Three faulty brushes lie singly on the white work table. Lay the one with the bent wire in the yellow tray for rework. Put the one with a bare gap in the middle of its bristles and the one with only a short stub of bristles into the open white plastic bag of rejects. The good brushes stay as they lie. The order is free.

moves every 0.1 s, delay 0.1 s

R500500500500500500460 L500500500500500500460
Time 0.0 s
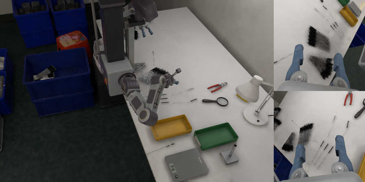C545 R551770552534560572579523444072e509759464 L518766670542569440431481430072e443748694

R507507502497501502460 L501505504503501498460
R517519504493504505460 L503513511508502496460
R528531507488506508460e521466515 L505522519513503494460
R535538509486507509500 L506528525516504492500
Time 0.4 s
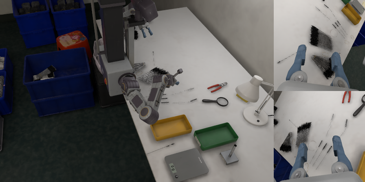C545 R556776553533567566576522439052e512752467 L518770674543571445429490431051e443749694

R537542511484508510500 L506531527518505490500
R538543512484508510500 L506532528519505490500
R539544511483509511500 L507532528519505490500
R540544511483509511500 L507532528519505490500
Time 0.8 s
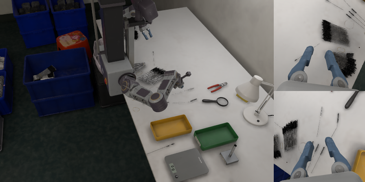C545 R570791557528583549567519428028e526738480 L521781683550576458425514436028e441753695

R540544510483509510500 L507532528519505490500
R537542510484508509500 L507531528519504490500
R534540509484508509500 L507532528519504490500
R531538508485508508500 L507531528519505490500
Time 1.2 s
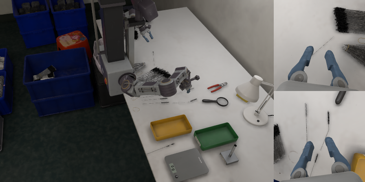C545 R583806561520594528557512419028e539735501 L524792693557577473424537446028e439760695

R528536507487507508500 L506531528519505490500
R525534507488506507500 L506531528519505490500
R522533506488506507500 L506531528519504489500
R519532505489506506500 L507531528519504489500
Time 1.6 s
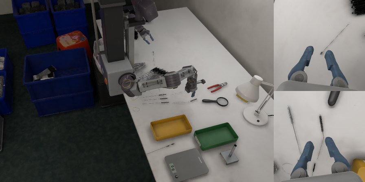C545 R593819563512599512550505413028e546740521 L526804703565574486427557462028e436767695

R517531505492504505500 L506528526518504490500
R515529505495502502500 L505523521515503492500
R510522504 L503515514510502495500e495504498
R506512502 L502508508505501497500
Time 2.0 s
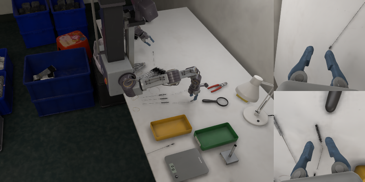C545 R598829564507600504547500411028e548749534 L528812711572569496432570477028e434771694

hold
hold
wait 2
R499502500
R499504499
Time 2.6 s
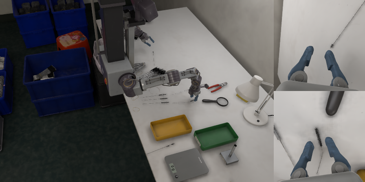C545 R599830565508600504546500411028e548750534 L529813712573568497433571479028e433771694

R499505499
R499506499500501500500
R499506499
R499506499
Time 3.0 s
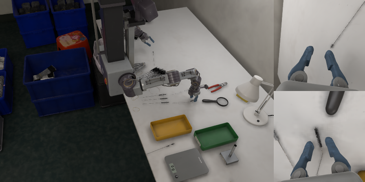C545 R598832564508600504546500411028e549751534 L529813712573568497433571479028e433771694

R499506500
R500507500
R500507500
R500507500
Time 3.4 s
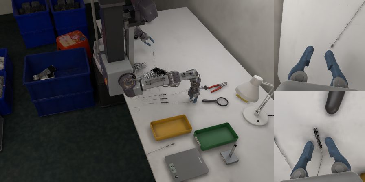C545 R598834564508600504546500411028e549753534 L529813712573568497433571479028e433771694

R500506500
R500507500
R500500500
hold
hold
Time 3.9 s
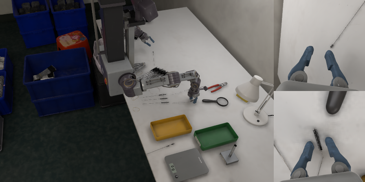C545 R598835564508600504546500411028e549753534 L529813712573568497433571479028e433771694

hold
hold
hold
R500501500
R500503500500500500480
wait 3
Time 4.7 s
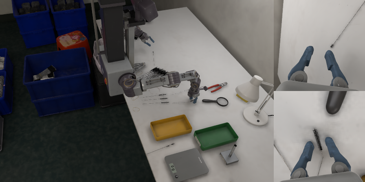C545 R598835564508600504546500411024e549753534 L529813712573568497433571479028e433771694

hold
hold
hold
hold
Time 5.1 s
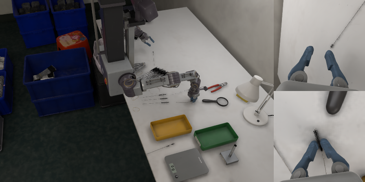C545 R598836564508600504546500411007e549754534 L529813712573568497433571479028e433771694

hold
hold
R500488500
R500473499
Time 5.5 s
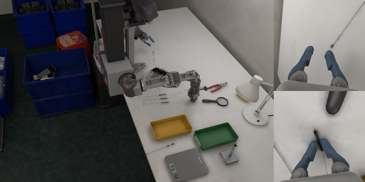C545 R598835564508600504546500411007e549753534 L529813712573568497433571479028e433771694

R499457496
R497453493
R496465494
hold
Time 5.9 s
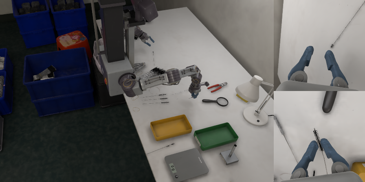C545 R598820562508600504546500411007e547743531 L529813712573568497433571479028e433771694

R499495499500501501500
hold
hold
R495500491
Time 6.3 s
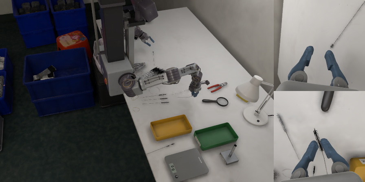C545 R597819562508600504545500411007e547743530 L529813712573568497433571479028e433771694

R490499481500501500500
R483497469500503500500
R479496461500504500500
R474495453500504500500
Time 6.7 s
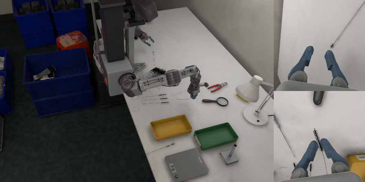C545 R592818553508600504542500409007e545739519 L529813712573568497433571479028e433771694

R472495448500505500500
R470495445500505501500
R469495443500505501500
R469495443500505501500
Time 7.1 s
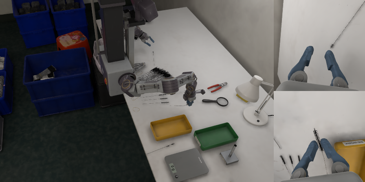C545 R582816534509600504537500407007e538737498 L529813712573568497433571479028e433771694

R469495443500506501500
R469496443500506501500
R469501444499505501500e463516453
R473516452499503501500e468522461
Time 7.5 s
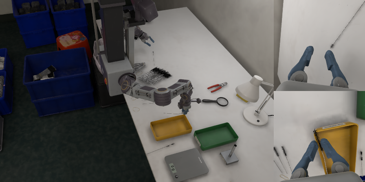C545 R571815514509600504530501405007e525740479 L529813712573568497433571479028e433771694

R478531462499502501500e478528472
R486541476e489523484
R493542488e499517494
R498535496e505511500
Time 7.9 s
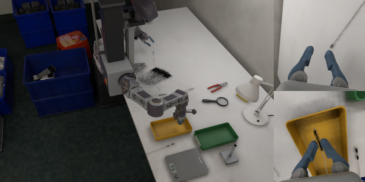C545 R565827504508600503529500404007e520749472 L529813712573568497433571479028e433771694

R499526499500500500511e506505503
R500515500e504502502
hold
hold
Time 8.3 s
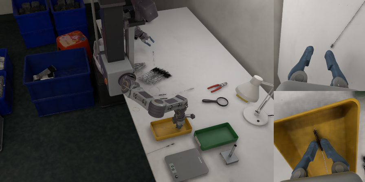C545 R564834503508600503529500404011e521750472 L529813712573568497433571479028e433771694

R500500500
hold
hold
hold
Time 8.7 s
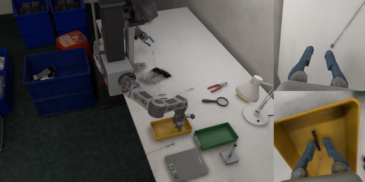C545 R564834503508600503529500404018e521750472 L529813712573568497433571479028e433770694

Re501493503
Re504482509
Re507470516
Re509464522
Re510462528
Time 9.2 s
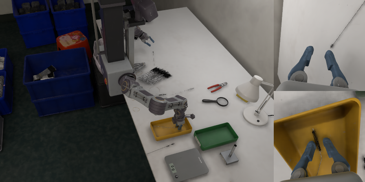C545 R564834503508600503529500404018e523741477 L529813712573568497433571479028e433771694

Re511464533
Re512467537
Re514471541
Re514476544
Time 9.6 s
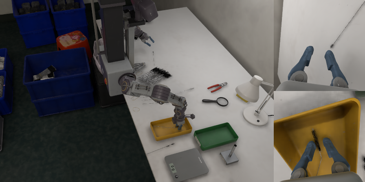C545 R564834503508600503529500404018e528729490 L529813712573568497433571479028e433771694

Re515482547
Re515487548
Re515493549
Re515499550
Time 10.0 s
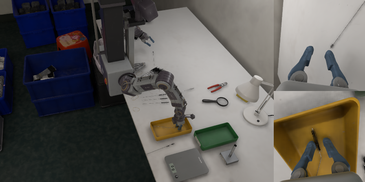C545 R564834503508600503529500404018e534724507 L529813712573568497433571479028e433770694

R500500500500500500510e515505550
R500490500e506500540
R501475501e492487525
R502464500501499497500e481477510
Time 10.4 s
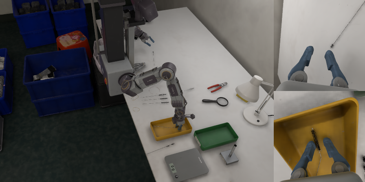C545 R564832503508600502529500404026e536723521 L529813712573568497433571479028e433771694

R504462497503497493500e476474499
R507467494504495489500
R511473491504494487500
R512481490504494487500
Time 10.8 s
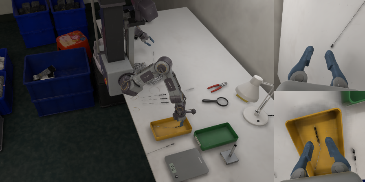C545 R566819502517598506532500405028e528715520 L529813712573568497433571479028e433771694

R512487489503495489500e494496487
R510492490503496491500e499500490
R509495492502497494500e500501491
R508497493502498495500e500502490
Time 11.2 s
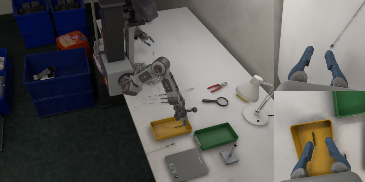C545 R570815498530595511538499407028e527714516 L529813712573568497433571479028e433771694

R508498493502498495500
R508499493502498494500
R509499492502497493500
R513499488502496491500
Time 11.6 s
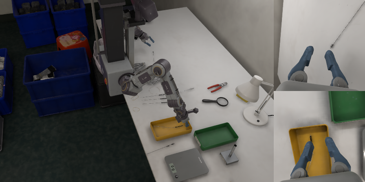C545 R573814496535592514540498409028e527715511 L529813712573568497433571479028e433771694

R518499484504495488500
R521499480504494485500
R522499479505493484500
R523499478505493483500
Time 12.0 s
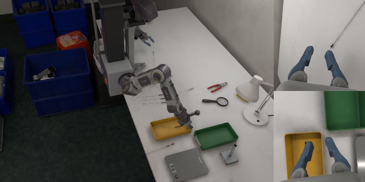C545 R579814490548586520546495411028e526719500 L529813712573568497433571479028e433771694

R523499478505493483500
R521499479505494484500
R518499482504494485500
R513499487503496489500
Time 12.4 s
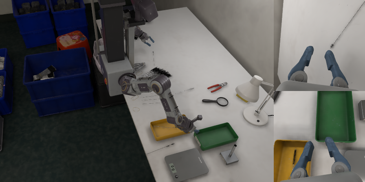C545 R587813482561573530552491415028e525728487 L529813712573568497433571479028e433771694

hold
hold
hold
hold
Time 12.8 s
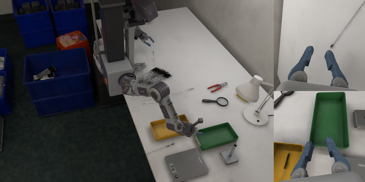C545 R590813480566568533553489416028e524730485 L529813712573568497433571479028e433771694

hold
B498503494
B492512479
B485523461
B480531449
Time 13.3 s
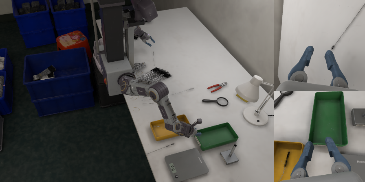C545 R583813476567568530550488414028e514730485 L532813711573568494432571481028e436771699

B478533445
B480529451
B486520465
B494509484
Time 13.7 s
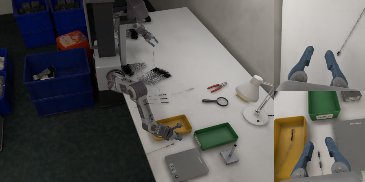C545 R553813470571568519536489407028e489730487 L539813709571568483430571492028e443771711

hold
hold
hold
hold
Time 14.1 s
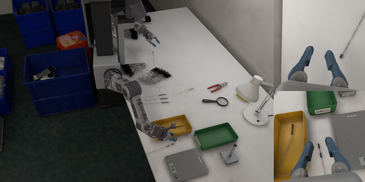C545 R551813469571568518535488407028e488730487 L540813708571568482430571493028e443771711

hold
hold
R499504499499500506500 L499504500501500505500
R497509500497500512500 L497508501502500511500
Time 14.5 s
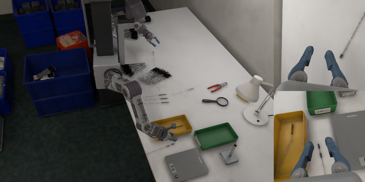C545 R551813469571568518535489407028e489730488 L540813708571568482430571493028e444770711

R496513500495500517500 L496511502502501516500
R495515499495500520500 L495512502502501519500
R494516499495500522500 L494513502503501520500
R493516498494499522500 L493514501503500521500
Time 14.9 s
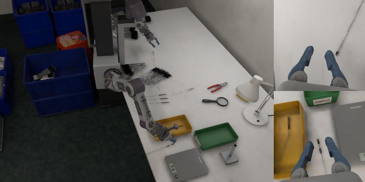C545 R549818469555582515537492407028e495729493 L539817709556581483417556496028e452760711

R494516499494499522500 L494514502503501521500
R494515499494500522500 L494513502503501521500
R494515499494500522500 L494513502503501521500
R494515499494500521500 L493513501503501521500
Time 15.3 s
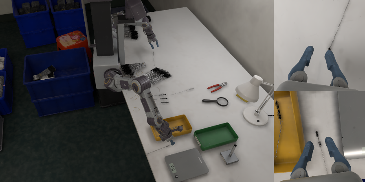C545 R547824468530595509539496408028e503731499 L536822710533593486406533498028e466751708

R494514499495500518500 L493513501503501521500
R495512500497500514500 L494512501503500520500
R496508500498500508500 L495511501503500516500
L495511501502500512500
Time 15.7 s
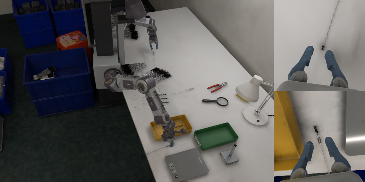C545 R545829468510599504540500408028e508736502 L534827710508599490400508500028e480747701

L497507501501501507500
L498504501
hold
hold
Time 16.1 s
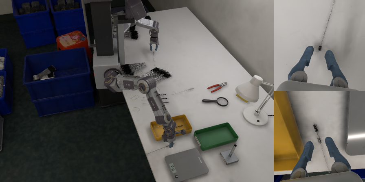C545 R545829468508600503540500408028e508736503 L533829710500600491400500501028e484748699

hold
R500508499500498500500 L500507500500501500500
R499515499500497500500 L499514500500502500500
R499518499 L499517500
R499515499 L499514500
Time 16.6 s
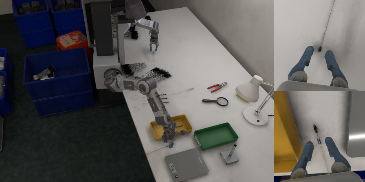C545 R545832468508600504542500409028e509739502 L533832710500600491400500502028e485750699

R500511500 L499510500
R500507500 L500507500
R500504500 L500504500
hold
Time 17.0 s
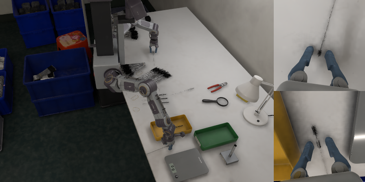C545 R544835468508600504542500409028e509740501 L533835710500600491400500503027e485751699

R500504500500499500490 L500504500500500500490
R500504500500499500490 L500504500500500500490
R500504500500500500490 L500504500500500501490
hold
R500504501500500500490 L498504500500500501484
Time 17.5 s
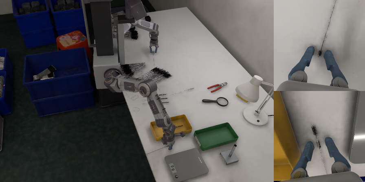C545 R545835467508600503542500409019e509740501 L534835710500600491400500503017e485751698

R498504501500500500490 L496503500
R498503501500500500490
hold
hold
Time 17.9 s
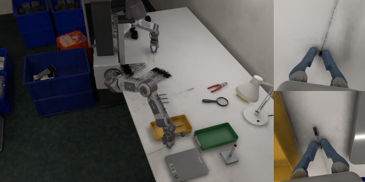C545 R545836468508600503542500409007e509741501 L533836710500600491400500503007e485751698

R498502500501500500497
L498502500500500500497
R499502500500500500500 L498502500
hold
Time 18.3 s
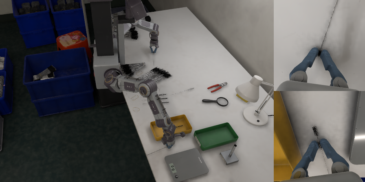C545 R545835468508600504543500410004e509740501 L533836711500600491400500503005e485751699

hold
hold
hold
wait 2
R498499500500500500522 L498499500500500501522
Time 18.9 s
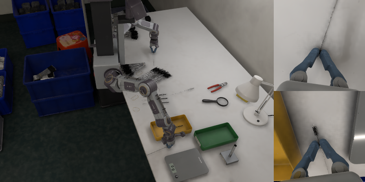C545 R545835468508600504543500409003e509740501 L533835711500600491400500503002e485751699

R498495500 L498495500
R499495500
L500497499
hold
